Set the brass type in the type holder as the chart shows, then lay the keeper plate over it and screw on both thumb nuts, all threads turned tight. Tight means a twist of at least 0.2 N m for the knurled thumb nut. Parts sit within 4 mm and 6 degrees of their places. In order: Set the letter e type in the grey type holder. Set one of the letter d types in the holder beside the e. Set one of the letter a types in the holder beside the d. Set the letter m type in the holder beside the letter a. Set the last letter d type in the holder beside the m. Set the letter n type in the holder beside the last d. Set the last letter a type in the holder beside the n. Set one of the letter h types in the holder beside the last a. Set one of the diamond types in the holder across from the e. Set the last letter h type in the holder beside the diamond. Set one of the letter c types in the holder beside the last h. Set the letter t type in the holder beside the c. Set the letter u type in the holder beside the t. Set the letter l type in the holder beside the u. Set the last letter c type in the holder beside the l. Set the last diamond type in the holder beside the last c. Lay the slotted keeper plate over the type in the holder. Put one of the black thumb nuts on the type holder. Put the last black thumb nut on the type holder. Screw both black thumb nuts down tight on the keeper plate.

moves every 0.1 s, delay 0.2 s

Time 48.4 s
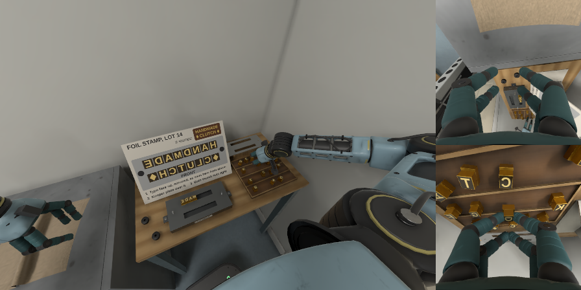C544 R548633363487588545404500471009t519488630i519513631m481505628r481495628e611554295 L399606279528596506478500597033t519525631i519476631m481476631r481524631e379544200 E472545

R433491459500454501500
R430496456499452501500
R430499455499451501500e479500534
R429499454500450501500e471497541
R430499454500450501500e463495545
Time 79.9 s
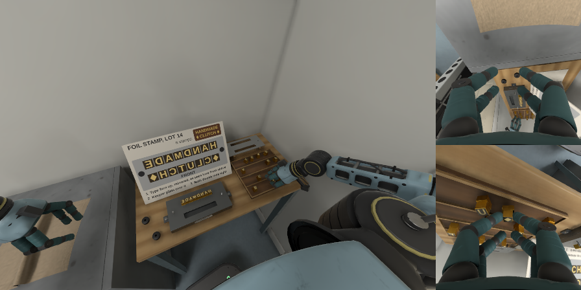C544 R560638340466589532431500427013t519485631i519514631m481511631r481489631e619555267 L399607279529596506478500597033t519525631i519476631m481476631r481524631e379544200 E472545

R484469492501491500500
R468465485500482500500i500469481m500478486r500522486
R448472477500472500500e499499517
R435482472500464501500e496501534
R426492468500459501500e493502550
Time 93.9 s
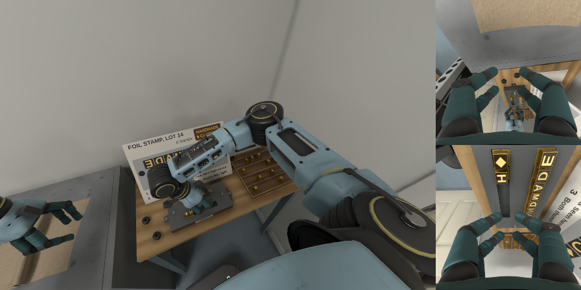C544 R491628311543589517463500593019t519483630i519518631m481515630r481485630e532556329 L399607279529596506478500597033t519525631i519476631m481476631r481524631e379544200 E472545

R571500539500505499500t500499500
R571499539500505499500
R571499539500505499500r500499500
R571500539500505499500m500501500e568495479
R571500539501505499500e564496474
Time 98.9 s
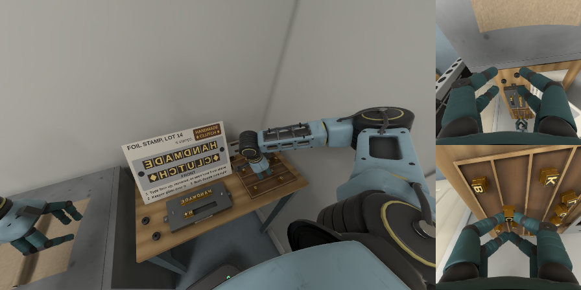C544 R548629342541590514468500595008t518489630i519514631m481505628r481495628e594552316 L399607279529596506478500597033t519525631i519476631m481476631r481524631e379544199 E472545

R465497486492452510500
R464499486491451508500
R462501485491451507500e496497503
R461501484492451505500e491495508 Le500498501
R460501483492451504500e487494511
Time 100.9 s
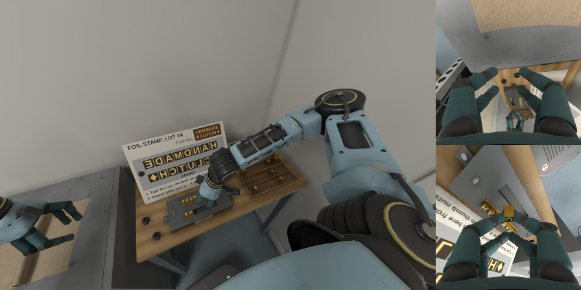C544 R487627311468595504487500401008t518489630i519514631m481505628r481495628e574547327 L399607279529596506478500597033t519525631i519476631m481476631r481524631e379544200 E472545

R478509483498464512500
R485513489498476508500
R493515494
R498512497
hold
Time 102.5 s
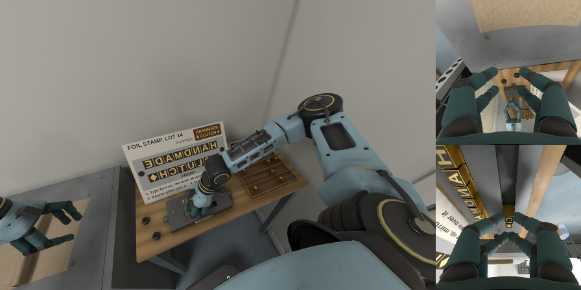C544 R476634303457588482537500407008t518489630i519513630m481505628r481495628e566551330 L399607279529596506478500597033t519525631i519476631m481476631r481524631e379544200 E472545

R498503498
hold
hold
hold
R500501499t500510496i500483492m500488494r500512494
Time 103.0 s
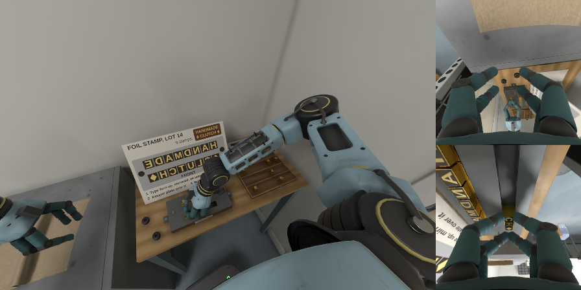C544 R475636303457589482537500407008t518489630i519513630m481505628r481495628e565552330 L399607279529596506478500597033t519525631i519476631m481476631r481524631e379544200 E472545

Rt500501500i500501500m500501500r500501500
Rt500498500i500502500m500502500r500498500
R501498499t500496500i500504500m500504500r500496500
R502488500
R507477503i500503500
R526474514500504501500t500498500i500501500m500505501r500494501
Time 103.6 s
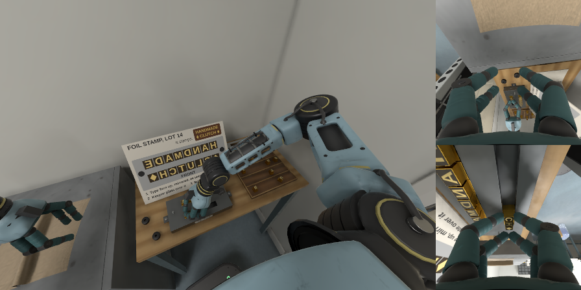C544 R475636303457589482537500407014t518486630i519516630m481508628r481493629e565552330 L399607279529596506478500597033t519525631i519476631m481476631r481524631e379544200 E472545

R548479526500507501500m500506502r500493502
R564488535500510500500t500498500m500506502r500493502
R573495539500511500500m500505502r500495502
R575498540500512500500
R576500541500512499500
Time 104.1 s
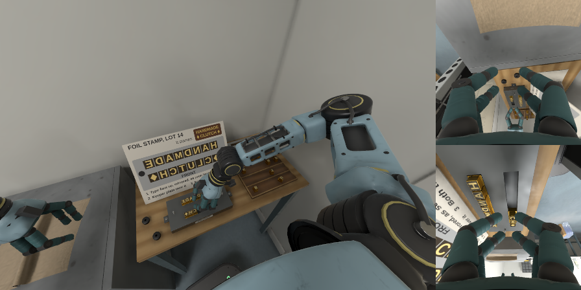C544 R487628310455588485532500405019t518483630i519518630m481515630r481485630e582549324 L399607279529596506478500597033t519525631i519476631m481476631r481524631e379544200 E472545

R576500541500512499500r500498500
R576500541500512499500t500500501m500501500
R576501541500512499500r500499500
R576501541500512499500
R577501541500512499500e517509460
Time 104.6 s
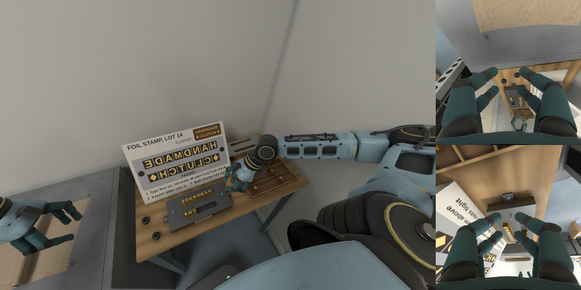C544 R516628327453588493516500401020t518482631i519518630m481518631r481482631e608554301 L399607279529596506478500597033t519525631i519476631m481476631r481524631e379544200 E472545

R576500541500512499500e512508468
R574502540500512499500e508508476
R570505538500511499500
R556509530500509499500
R540512521
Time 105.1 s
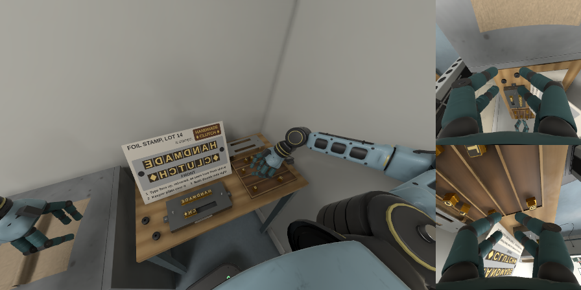C544 R545628344453588500499500400020t518482631i519518630m481518631r481481631e615558285 L399607279529596506478500597033t519525631i519476631m481476631r481524631e379544200 E472545

R522510511
R511506505501502499500
hold
hold
hold
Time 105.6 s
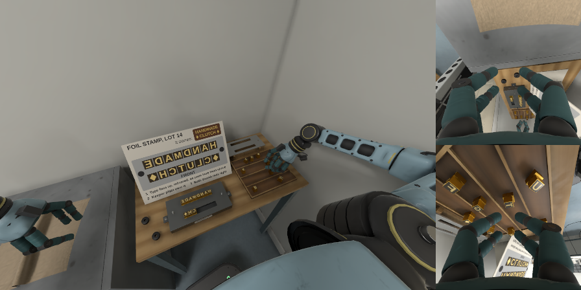C544 R560631352453588504492500400020t518482631i519518630m481518631r481481631e615558284 L399607279528596506478500597033t519525631i519476631m481476631r481524631e379544200 E472545

R500499499500500500500
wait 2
R500505497
R500512496
R500516496
R500516497t500506500i500496501m500495500r500505500
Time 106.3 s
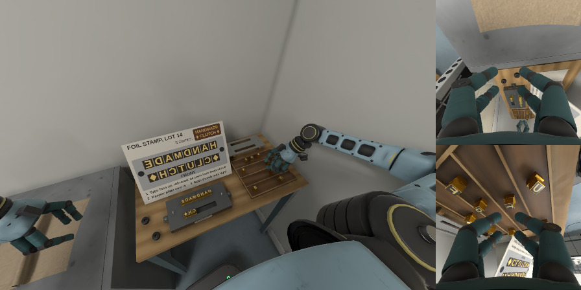C544 R560632353453588504491500400020t518482631i519518630m481518631r481481631e615558284 L399607279528596506478500597033t519525631i519476631m481476631r481524631e379544200 E472545

R500512498
R500508499t500506499i500496500m500495500r500505500
R500504499t500501500i500495500m500495500r500505500
Rt500505498i500494498m500495498r500505498
Rt500513494i500481491m500484492r500516492
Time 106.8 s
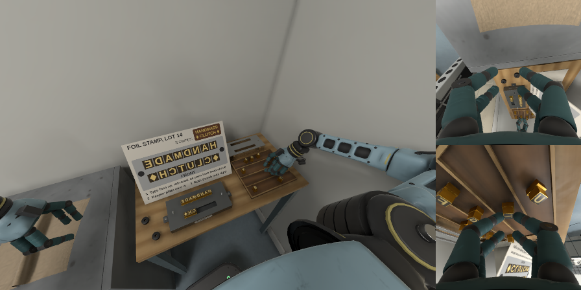C544 R560637352453588504491500400013t518487632i519515631m481514631r481486631e615558285 L399607279528596506478500597033t519525631i519476631m481476631r481524631e379544200 E472545

R500498499t500520490i500471484m500475485r500525485
R500490499t500521490i500470483m500477486r500523486
R499481498500502500500t500521489i500469481r500522486
R489471494499510497500i500468481m500478486
R478467489498520493500e504501486
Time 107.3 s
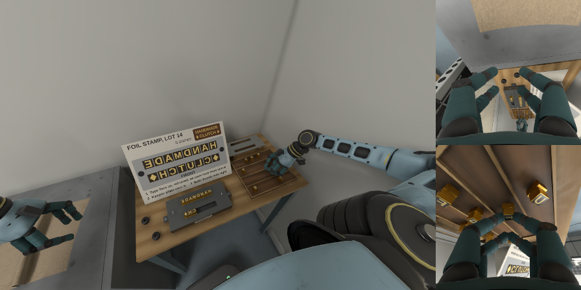C544 R560637352453588504491500400009t518489630i519514631m481505627r481495628e615558285 L399607279528596506478500597033t519525631i519476631m481476631r481524631e379544200 E472545

R466472484497532489500
R458482481496540487500
R454491479494545488500
R452496479493547489500
R452499478493548491500
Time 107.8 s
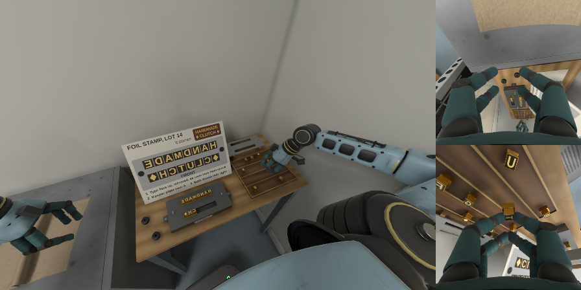C544 R552627348466593513463499407008t518489630i519514631m481505627r481495628e616557282 L399607279528596506478500597033t519525631i519476631m481476631r481524631e379544200 E472545

R453500477493549493500
R454500475493550496500
R455500474494550498500
R456499473496550499500e455492555
R457500472498550500500e449492551
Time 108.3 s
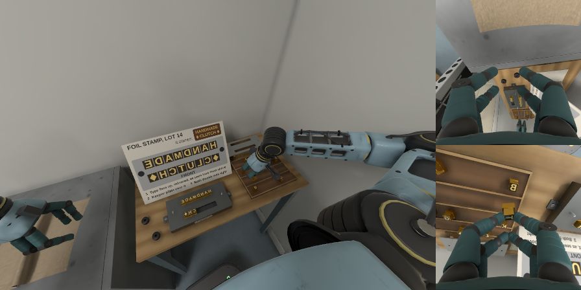C544 R534627339489598518414500449008t518489630i519514631m481505627r481495628e608554300 L399607279528596506478500597033t519525631i519476631m481476631r481524631e379544200 E472545

R457499471501551500500e443493549
R457499469503551500500e436496545
R456498468506550499500e428499542
R455498467508549498500e419502536
R455498467509549496500e412506528
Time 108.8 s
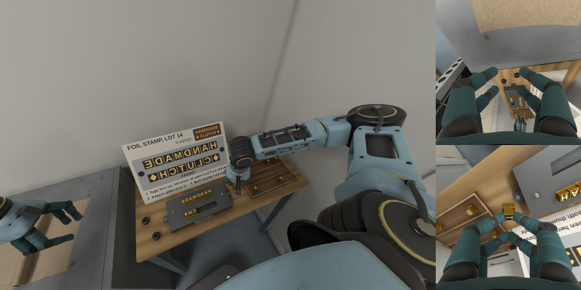C544 R517627329504598519401501515008t518489630i519514631m481505627r481495628e588551320 L399607279528596506478500597033t519525631i519476631m481476631r481524631e379544200 E472545

R454498466510549494500e406508519
R454499466510548491500
R454501466510546490500
R458504469508542489500
R464509473506535490500e434515487
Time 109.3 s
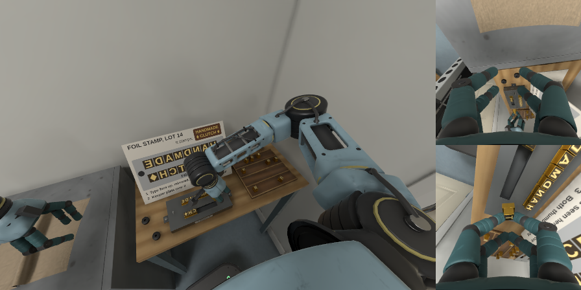C544 R499626316525594521433502574008t518489630i519514631m481505627r481495628e554553331 L399607279528596506478500597033t519525631i519476631m481476631r481524631e379544200 E472545

R477513481504523493500t500520490i500467480r500522486e454508488
R488515490502512497500e473501492
R497512496
hold
hold
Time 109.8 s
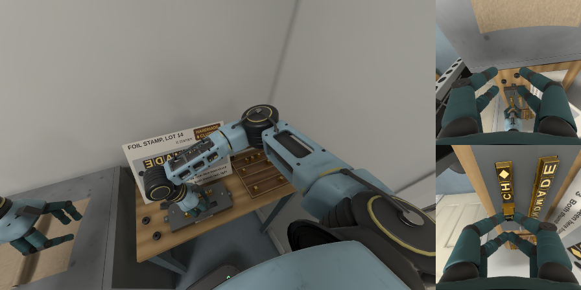C544 R487630307546588513471501596008t518489630i519514631m481505627r481495628e529558328 L399607279529596506478500597033t519525631i519476631m481476631r481524631e380544200 E472545

hold
hold
R502501500500498501500
R502502500500496500500
R502504500500496500500
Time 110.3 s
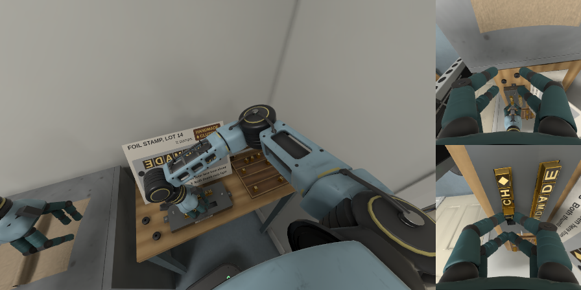C544 R487632306545588513472500596008t518489630i519514631m481505627r481495628e528558327 L399607279529596506478500597033t519525631i519476631m481476631r481524631e379544200 E472545

R502506500
R501507500
R501507499
R500506498
R499505498
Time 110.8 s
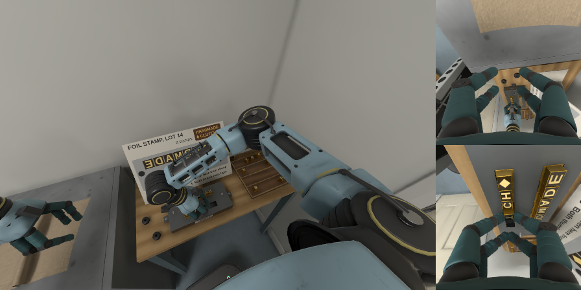C544 R487634307545588515468501595008t518489630i519514631m481505627r481495628e528559327 L399607279529596506478500597033t519525631i519476631m481476631r481524631e379544200 E472545

hold
hold
Rt501519490
hold
hold
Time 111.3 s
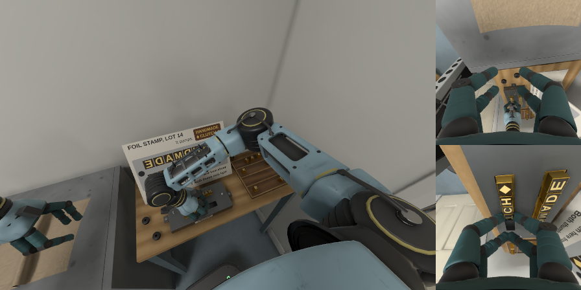C544 R486636306545588515468500595008t518489630i519514631m481505627r481495628e527560327 L399607279529596506478500597033t519525631i519476631m481476631r481524631e379544199 E472545

R500501499t500510496i500482492m500489494r500512494
Rt499500500i500501500m500499500r500499500
Rt500498500i500502500m500502500r500498500
R501498500t500497500i500504500m500504500r500496500
R503488501t500497500i500504500m500504500
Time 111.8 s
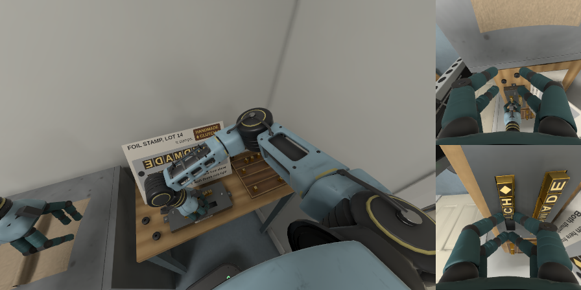C544 R486636306545588515468500595011t518487631i519515631m481506628r481493628e527560327 L399607279529596506478500597033t519525631i519476631m481476631r481524631e379544200 E472545

R509477503500499500500
R528475511500495500500t500498500i500501500m500504501r500496501
R550480520501491500500t500498500m500506502r500494502
R567488527500487500500m500507502r500494502e566479513
R576494531500486499500r500495502
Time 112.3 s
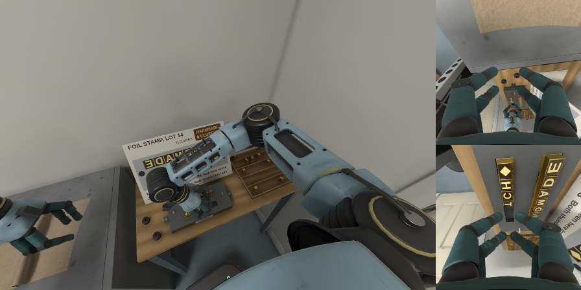C544 R490630308544588516465500594019t518483631i519518631m481511628r481489629e531557328 L399607279529596506478500597033t519525631i519476631m481476631r481524631e380544200 E472545

R579497532500485499500t500499500m500504501r500496501
R579499531500485499500
R579499531500485499500
R579499531500485499500e592493468
R578500530500485499500e597506453
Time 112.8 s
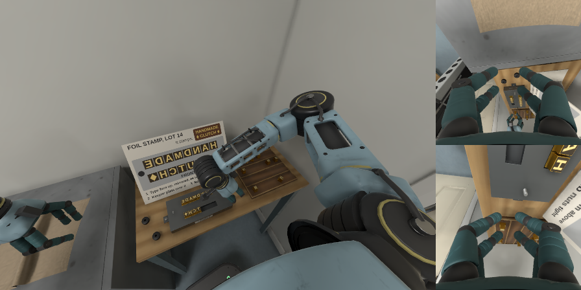C544 R519628321539589525448500585021t518482631i519518631m481518630r481482631e560550331 L399607279529596506478500597033t519525631i519476631m481476631r481524631e379544199 E472545

R578500530500485499500e595515435
R578500530500485499500
R579500530501485499500
R578502530502486498500e559514413
R574504528502487498500e541507422
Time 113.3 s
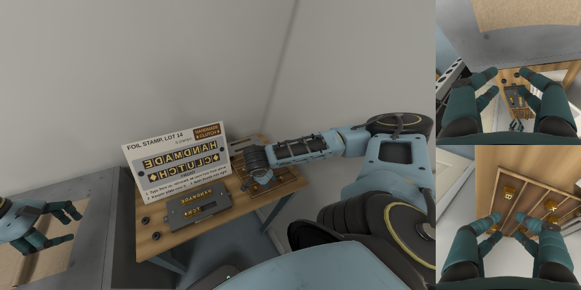C544 R548628334533589531431500573021t518482631i519518631m481518630r481482631e599552311 L399606279529596506478500597033t519525631i519476631m481476631r481524631e379544199 E472545

R560508522502489498500
R543510516501492498500
R525508509
R512505504
hold
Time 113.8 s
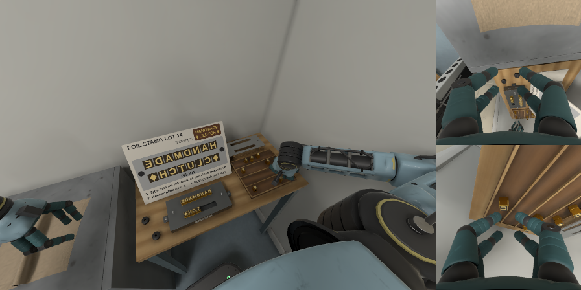C544 R572631344528589537421500561021t518482631i519518631m481518630r481482631e615556284 L399607279529596506478500597033t519525631i519476631m481476631r481524631e379544200 E472545

hold
hold
hold
R502506498
R503513498500501500500m500501500r500499500
R503517497t500504499i500493498m500495499r500506499
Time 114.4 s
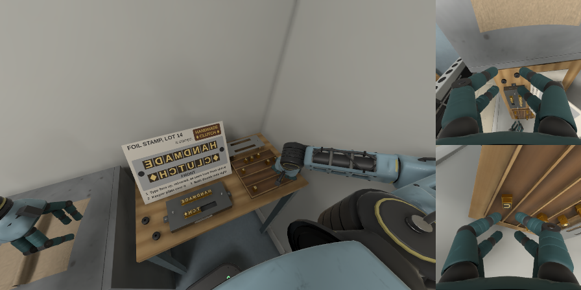C544 R574632345528588537420500560021t518482631i519518631m481518630r481482631e616556282 L399607279528596506478500597033t519525631i519476631m481476631r481524631e379544200 E472545

R502517498t500504500i500495500m500497500r500504500
R500512498m500497501
R500508499t500503501i500497501m500497501r500503501
Rt500499500i500502500m500496500r500504500
Rm500495500r500504500
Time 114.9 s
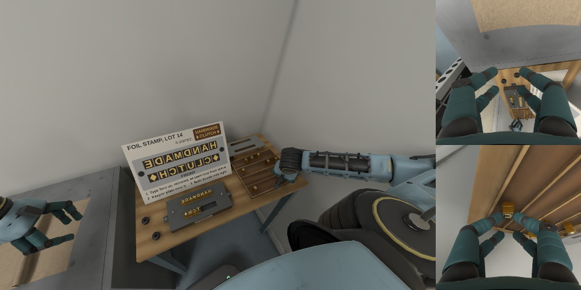C544 R574637344529588537421500561013t518485631i519515631m481515631r481485631e615555285 L399607279528596506478500597033t519525631i519476631m481476631r481524631e379544200 E472545

Rt500505498i500491497m500493498r500506498
R500498499t500514495i500478491m500483492r500517492
R500490499t500521490i500469483m500474484r500526484
R498480498500498500500t500521489i500469481m500476484r500524484
R488470495497490502500i500468481
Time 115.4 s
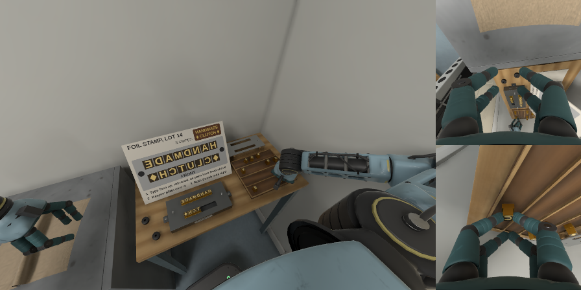C544 R575638344529588537421500561009t518487630i519513631m481506629r481494628e615555285 L399607279528596506478500597033t519525631i519476631m481476631r481524631e379544200 E472545

R475466491494479504500
R460473487489467505500e504500490
R449483485487458506500e499501503
R442492483485452504500e495500518
R438498481485450503500e491499530
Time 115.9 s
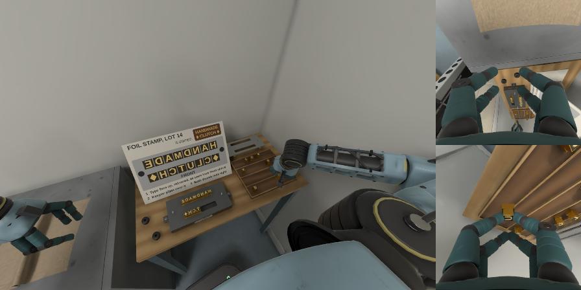C544 R566628342517592535409501541008t518488630i519513631m481505628r481495628e617555280 L399607279529596506478500597033t519525631i519476631m481476631r481524631e379544200 E472545

R436500479487449501500
R435501477488448500500
R434500475491447499500
R434500473494447499500
R434500471498447500500
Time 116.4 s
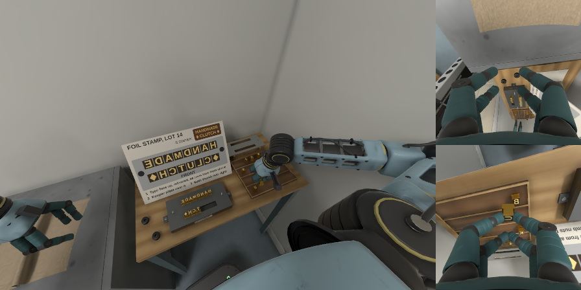C544 R541627334495598521403501474008t518488630i519513631m481505628r481495628e613554291 L399606279528596506478500597033t519525631i519476631m481476631r481524631e379544200 E472545

R435500470500447501500e462497549
R436499469502447504500e461497543
R438499468503447507500e463497537
R440499468504448510500e465498531
R442499469503448513500e467499526
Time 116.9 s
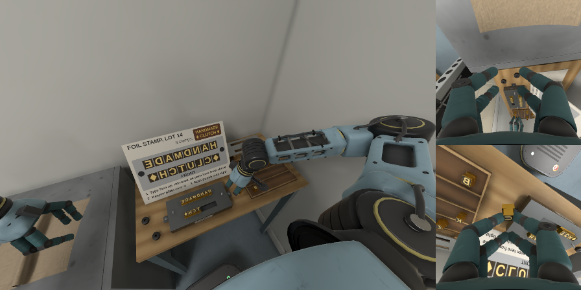C544 R515627323484598511445500416008t518488630i519513631m481505628r481495628e600554311 L399607279528596506478500597033t519525631i519476631m481476631r481524631e379544200 E472545

R445499470502449515500
R448500471500451517500
R453504474498456517500
R460508479497462515500
R474513486498474511500
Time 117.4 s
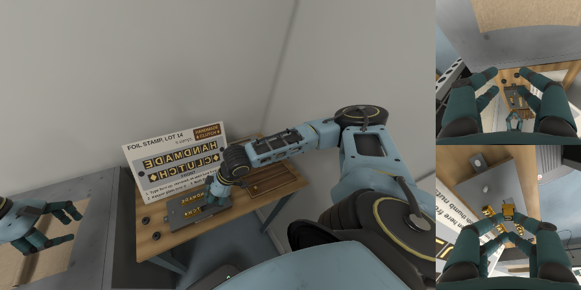C544 R492627310464593495511499401008t518488630i519513631m481505628r481495628e586553322 L399607279528596506478500597033t519525631i519476631m481476631r481524631e379544200 E472545

R486515492
R495513496 L501499499
hold
R501503499
hold
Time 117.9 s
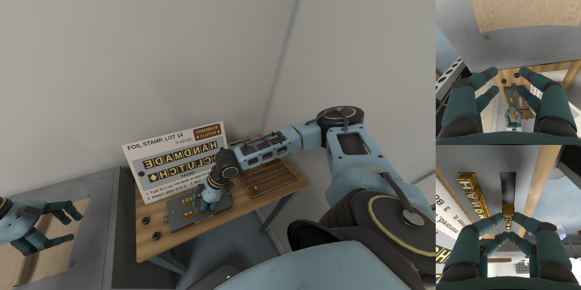C544 R484632306457588482539500408008t518488630i519513631m481505628r481495628e579557325 L399607279529596506478500597033t519525631i519476631m481476631r481524631e379544200 E472545

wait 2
R500501499
R499503499
R498505499
R499507499
R499507499
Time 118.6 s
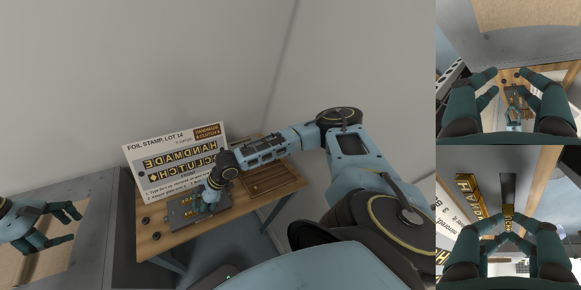C544 R483633306457588482539500408008t518488630i519513631m481505628r481495628e578557325 L399607279529596506478500597033t519525631i519476631m481476631r481524631e379544200 E472545

R499507498t501519491i500468480
R498507499
R498505499
R499503499
hold
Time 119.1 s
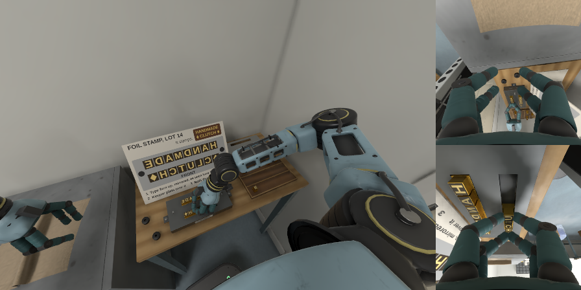C544 R482635305457588481539500408008t519488630i519513631m481505628r481495628e577559326 L399607279529596506478500597033t519525631i519476631m481476631r481524631e379544200 E472545

hold
hold
R500501499t500515494i500475487m500482490r500517490
R500502499t500505498i500491496m500494497r500506497
R500501499t500499500i500501500m500501500r500499500
R501498500t500497500i500503500m500503500r500497500
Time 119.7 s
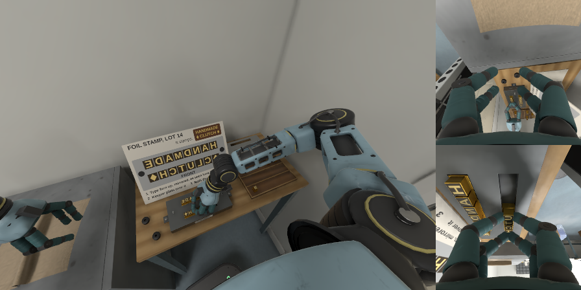C544 R482636305457588482539500408009t519488630i519513630m481505628r481495628e576559326 L399607279529596506478500597033t519525631i519476631m481476631r481524631e379544200 E472545

R502488501500502500500t500497500i500504500m500503500r500497500e502491500
R504477504500506500500e510489497
R514475516500519500500t500500499e524488490
R524480529500534500500t500499500m500505501r500495501
R533488539500545500500t500499501m500507502r500493502
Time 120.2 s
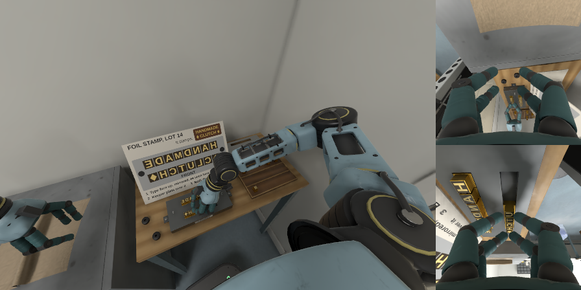C544 R482633306457588483537500407017t519484630i519517631m481509629r481491628e577557326 L399607279529596506478500597033t519525631i519476631m481476631r481524631e379544200 E472545

R537494544500551500500t500498501i500501500m500507502r500493502
R539497546500553500500m500505502r500495502
R540499546500553500500m500504501r500496501
R542499546501554500500
R543499546501554500500
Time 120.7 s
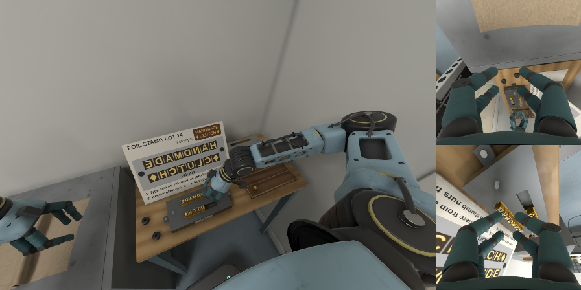C544 R494628321454589508482500402019t519482631i519518631m481516631r481484630e591556318 L399607279529596506478500597033t519525631i519476631m481476631r481524631e379544200 E472545

R544500545501554500500
R545500545501554500500
R545500544501554499500
R544499543501554499500t499499500
R543500542501554499500e493499508
